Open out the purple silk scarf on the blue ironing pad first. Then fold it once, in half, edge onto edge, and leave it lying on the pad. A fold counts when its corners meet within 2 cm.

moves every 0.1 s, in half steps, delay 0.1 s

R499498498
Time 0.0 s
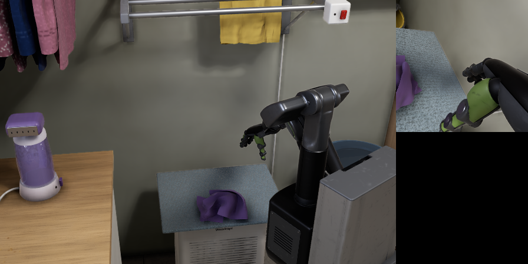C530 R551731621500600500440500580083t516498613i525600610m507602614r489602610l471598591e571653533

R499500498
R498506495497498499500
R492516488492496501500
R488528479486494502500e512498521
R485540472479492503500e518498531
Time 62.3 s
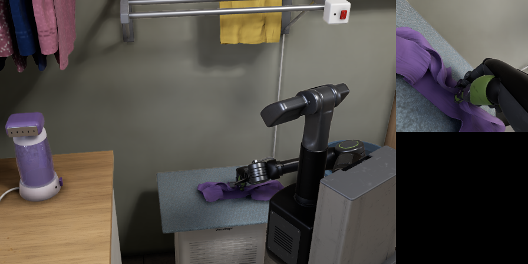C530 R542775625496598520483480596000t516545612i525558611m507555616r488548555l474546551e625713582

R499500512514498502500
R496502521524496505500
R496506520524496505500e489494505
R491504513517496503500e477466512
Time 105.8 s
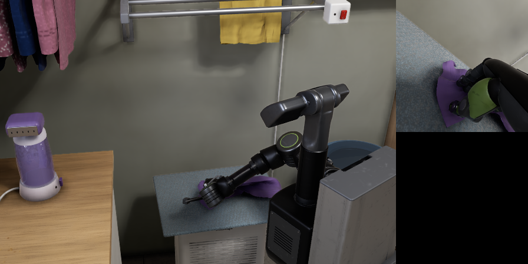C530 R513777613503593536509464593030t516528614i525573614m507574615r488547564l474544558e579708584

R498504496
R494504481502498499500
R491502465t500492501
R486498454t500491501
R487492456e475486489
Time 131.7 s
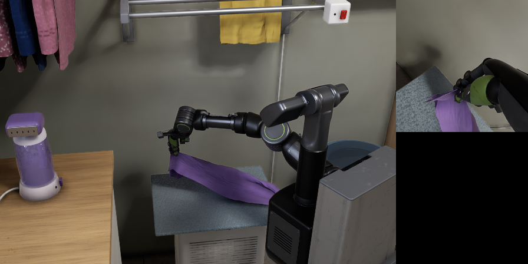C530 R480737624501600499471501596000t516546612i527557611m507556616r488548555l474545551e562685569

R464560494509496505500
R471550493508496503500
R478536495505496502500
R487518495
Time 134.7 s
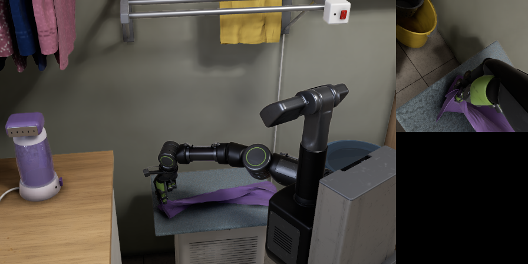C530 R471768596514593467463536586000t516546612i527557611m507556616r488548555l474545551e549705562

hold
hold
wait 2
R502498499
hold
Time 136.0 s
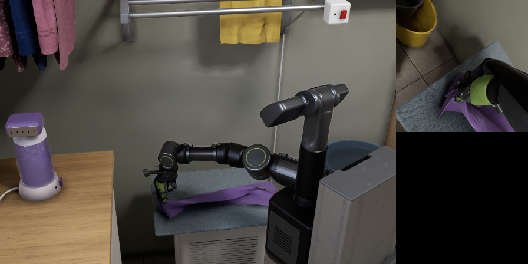C530 R471768595514593467463536586000t516546612i527557611m507556616r488548555l474545551e549704562

R521488436
R524492432501502502500
R524500432503502501500
R526504431504500500500
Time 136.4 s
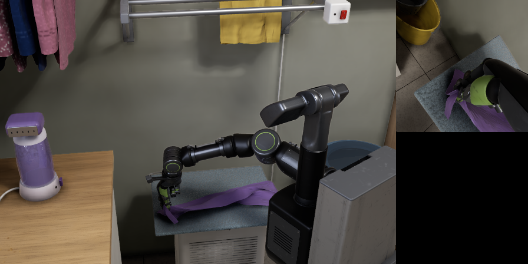C530 R475766585514594468464535587000t516546612i527557611m507556616r488548555l474545551e555693567

R524510437505500502500e513470499
R516522458511500504500e503486497
R504532485513500505500
R493530510513500505500
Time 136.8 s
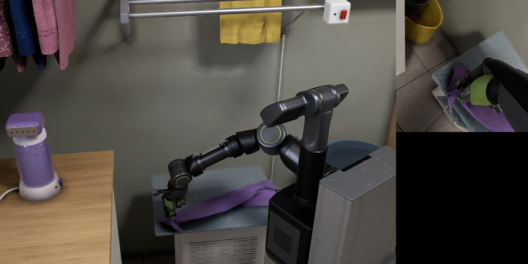C530 R480768572511596472464530589000t516546612i527557611m507556616r488548555l474545551e558687567

R486522524509500505500
R484514529508500503500
R485508526505500502500
R492504517
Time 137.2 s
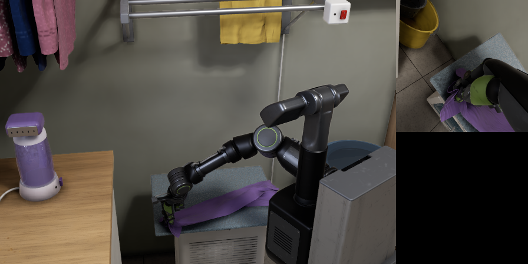C530 R478774575508597479464522590000t516546612i527557611m507556616r488548555l474545551e555689565

hold
hold
hold
hold
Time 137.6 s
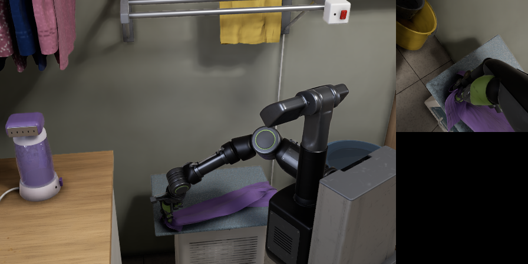C530 R476774578508598481463521591000t516546612i527557611m507556616r488548555l474545551e555690565

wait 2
R504502494503510501500
R508508488505522502500
R509510485507526501500
R507510486505524502500
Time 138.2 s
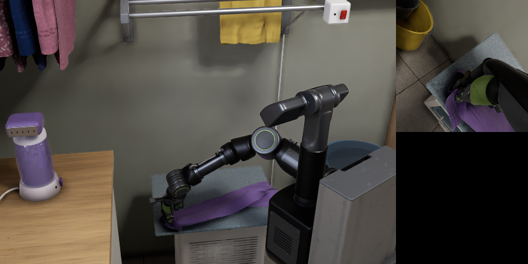C530 R477775577506598482470519593000t516546612i527557611m507556616r488548555l474545551e554690564

R505504491503516501500
hold
hold
hold
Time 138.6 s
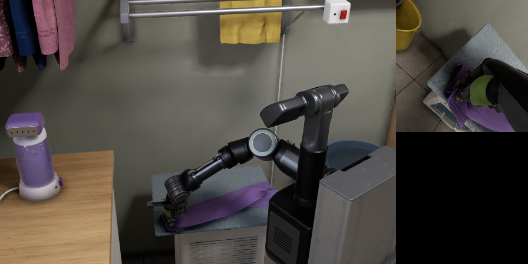C530 R478776575503599483481517597000t516546612i527557611m507556616r488548555l474545551e552690561

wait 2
R500498500t507533480i497490496m497478487
R500494500t503517492i498501500m499494495r500499502l500500503
R502492499t501492500i499513502m500513498r500500504l500499503
R501492497t500478501i500517502m500519498r500499505l500499506
R501494497t500472501i499516501m500519498l500499504
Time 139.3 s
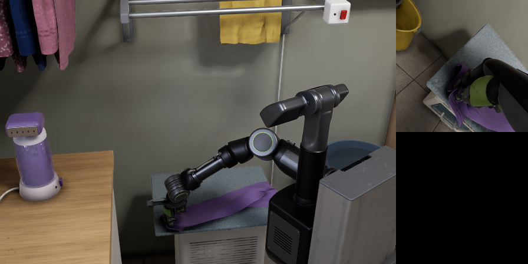C530 R478776575503599483481517597000t517548611i526563613m507560615r488547557l474545553e552689561

R499492498t499481502i500508501m500511500r500500502l500500503
R500488500t500493500i500502500m500503500r500500502
R500482500t500499500r500500503l500500501
R501466497t500501500i500499500e511486506
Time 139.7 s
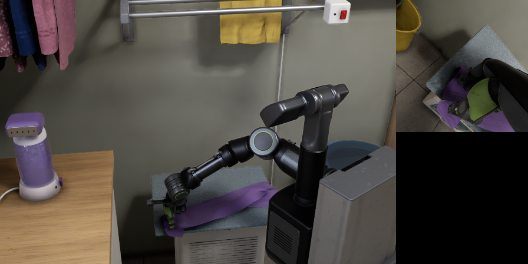C530 R478774575503599483481517597037t516523613i526577614m507577614r488547561l474544557e552688561

R504450494502500499500
R509450487510498502500
R515464476520496504500
R523480463527496507500
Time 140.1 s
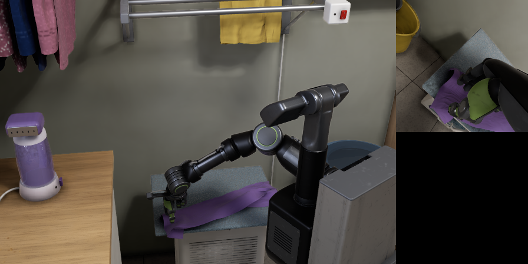C530 R479766574503599486480514597036t516524613i526576614m507576614r488547563l474544558e555684561

R528490455534494507500e496460458
R531496453536494506500e493474459
R530498456536494506500e490486467
R525498463529496507500e489494476
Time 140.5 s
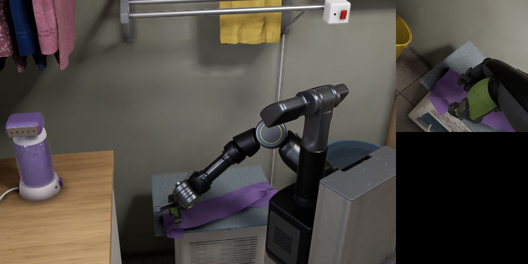C530 R484763567498600508476492597035t516524613i526576614m507576614r488547563l474544558e555675554

R516498473522496505500e491500484
R509498485
R504500494
hold
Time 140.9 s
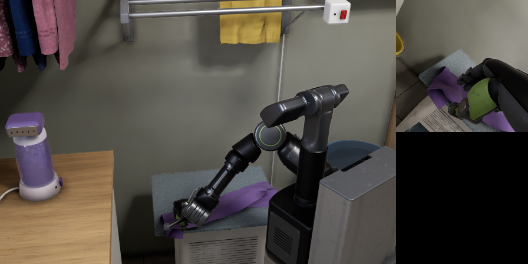C530 R487763562494597523474476594035t516524613i526576614m507576614r488547563l474544558e553675550

R500500500500500500500
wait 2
Re500510515
Re505528540
Re508544558
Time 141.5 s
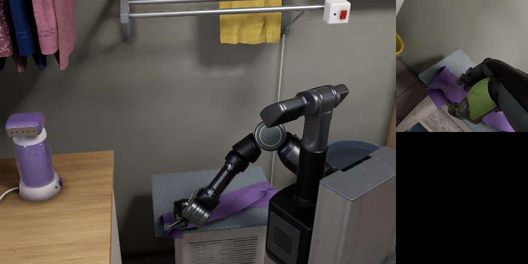C530 R488763561494597524474476594035t516524613i526576614m507576614r488547563l474544558e553675551

R500500500e509554559
Re509558555
Re511560550
Re512566545
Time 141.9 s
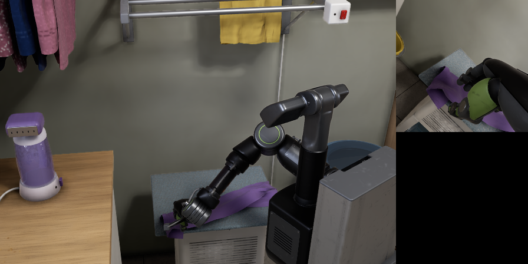C530 R487763561494597523474476594035t516524613i526576614m507576614r488547563l474544558e555685562

R501502497t500498500i500502500m500502500e509568535
R502512490508496503500e500548515
R504524479519492507500e486528493
R502534466526488510500
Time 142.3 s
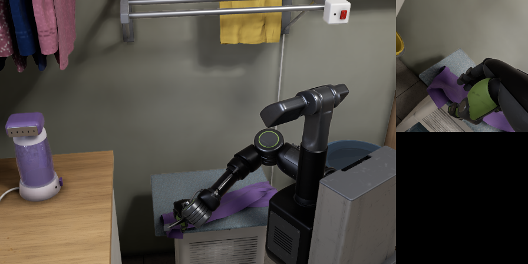C530 R488764561493597525474474593038t516523613i526577614m507578614r488547563l474544558e556697569

R504544461531486510500
R503548468534488511500
R502550479534490513500
R499548494534494513500
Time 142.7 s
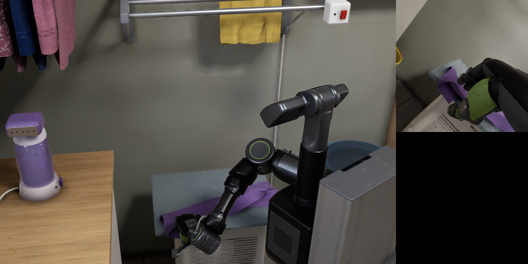C530 R488772555484589543469454583039t516522613i526578614m507578614r488547563l474544558e549702562

R499548503534498513500
R498540505529500511500e483562466
R498530505522500510500
R500516504511500506500
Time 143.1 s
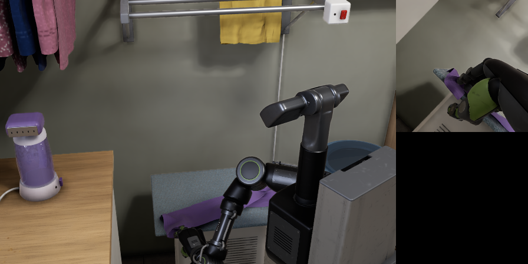C530 R487781555475575562472433569039t516522613i526578614m507578614r488547563l474544558e543712553

hold
hold
hold
R500500511508500503500t500505500i500498500m500496500e504512505
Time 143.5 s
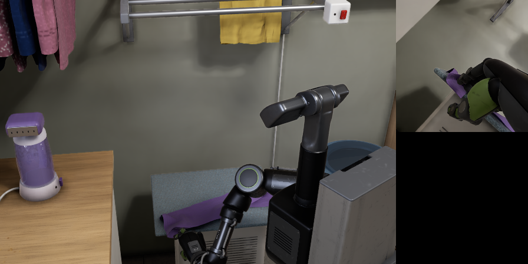C530 R487783556473571565474429566039t516522613i526578614m507578614r488547563l474544558e543716552

R501500522516500506500e507524506
R502502530520500506500m500496500e505526502
R501502530520500506500t500502500i500498500m500497500e504520498
R500502529519500507500e504520498
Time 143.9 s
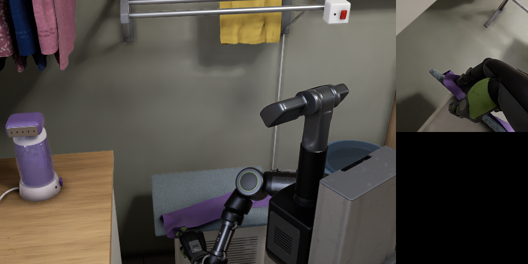C530 R487783560471562573476422558032t516527613i526576614m507574614r488547563l474544558e544719552

R496500526516500506500e504518498
R496502526513500505500i500498500
R495500524511500506500
R495500522511500506500
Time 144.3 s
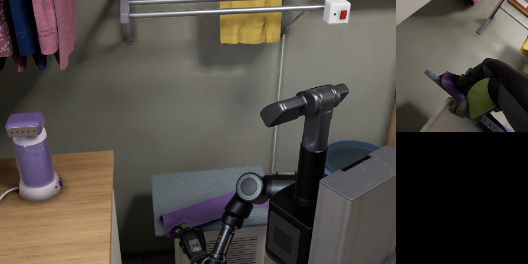C530 R487783565469554578479416550030t516527613i526574614m507573614r488547563l474544558e545723552

R496498520511500504500t500503499i500502500m500499500e505516502
R497498512t501510498i499498500m500496499r500500499l500500499
R500498504503500501500t500499500i500501500m500501500r500499500l500499500
Rt500505499i500498500m500497500r500500499l500500499
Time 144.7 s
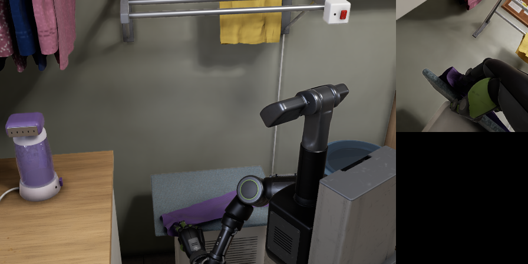C530 R486783570467548582482412544023t517532612i525573614m507570614r488547563l474544558e545725552

Rt499495501m500502501r500500501l500500501
R500500500
Rt500496501
hold
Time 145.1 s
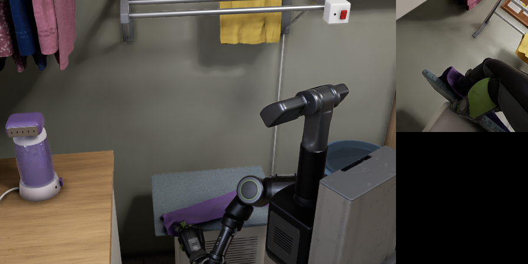C530 R486783570467547582482412544027t516529613i526572614m507572614r488546564l474544558e545725552

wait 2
R500496500t500502500i500498500m500497500
R500494500t500505500i500495500m500495500
R498492501m500494500
R497492499t500505500i500496500m500494500
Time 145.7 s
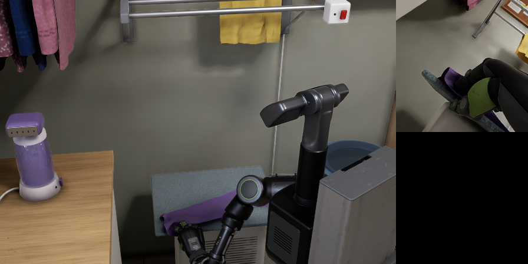C530 R485783570467547582482412544022t516531613i526569614m507569615r488546564l474544559e545725552

R497492499t500504500i500497500m500494500
R497492499t500504500i500496500m500494500
R497492499t500504500i500495499m500494500
R497492499t500505500i500495499m500494500
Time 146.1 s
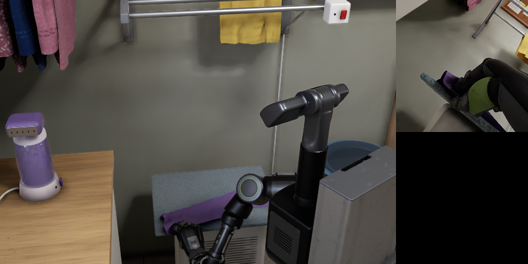C530 R485781570467547582482412544011t516536613i525564613m507562615r488546564l474544559e545724552

R499492498t500505500i500495499m500494500
R499492498t500505500i500496499m500494499
R499494498t500505500i500496499m500493499
R500494500t500505499i500496499
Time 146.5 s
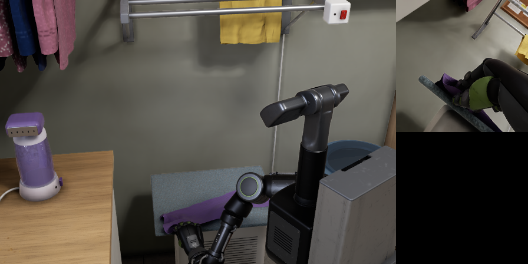C530 R484780569467547582482412544000t516540614i525558612m507556615r488546564l474544559e545723552

R501484497492500497500t500506499i500496499
R503472497484500494500t500504499i500496499
R503458497476502491500t501512496i499497499m499493497r500500499l500500499
R504448498471502489500t504528488i497491496m497486493r500500498l500500498
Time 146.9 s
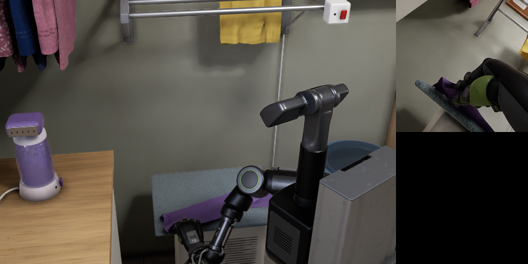C530 R485776569468554578480416550000t516539614i526555611m507554616r488546564l474544559e545719555

R502442504468502488500t507541477i496485493m496479488
R502442510468504488500t508543474i496483492m495478487r500500498l501500498e520416526
R502448514471504489500i497483492r500500498l501500498e520418515
R501454513476504491500t508541475m495478486r500500498
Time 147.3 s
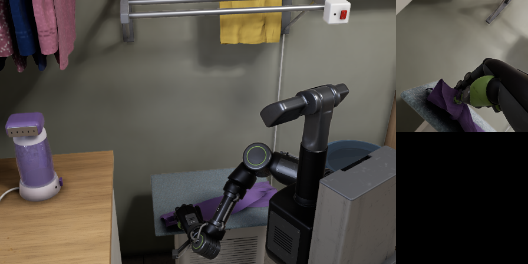C530 R485766570475572565474431568000t515543613i525554610m507554616r488546562l475544556e549704562

R501470506484502494500r500500498l500500498
Rr500500498l500500498
Rr500500498
Rm495478486r500500498l500500498
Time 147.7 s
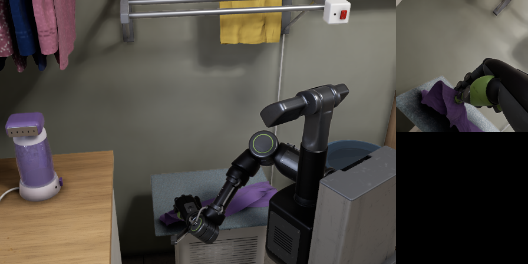C530 R486761571479579558473439574000t515544613i525554610m508553615r488546559l475544554e553695565

Rr500500498
Rr500500498
R500500500500502500500l500501499
R500496500r500501498
R497482499494506496500
R494462501485510491500l500501499
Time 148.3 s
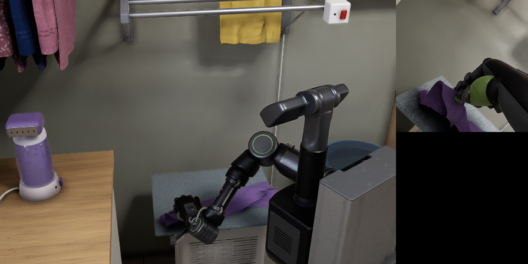C530 R485761571479579558473438574000t515544613i525554610m508553615r488547556l474545552e552695564

R488442503479516488500r500501499
R487430506476520485500
R484422509472522482500
R483422516472522482500
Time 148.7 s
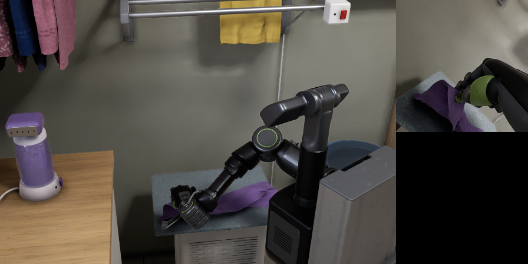C530 R484751571491587549477451584000t515545612i525554611m508554616r488548555l474546551e555690565

R480420524472520482500
R479422527473518484500
R483434525476514486500
R487452519482512490500
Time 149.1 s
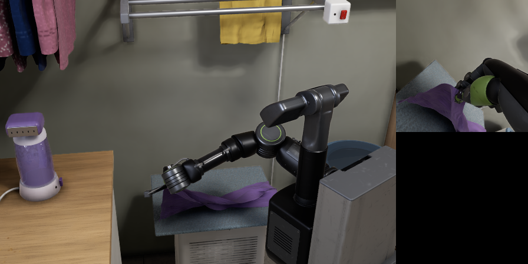C530 R481737575507594533483469593000t515545612i525555611m508554616r488548555l474546551e555686563

R493474510
hold
R502496499500500500500
hold
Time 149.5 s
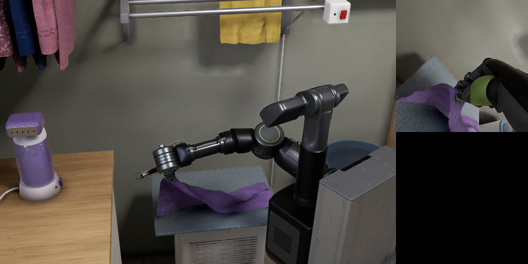C530 R479729578515596522488479597000t515546612i525555611m508555616r488548555l474546551e553685560

hold
hold
hold
hold
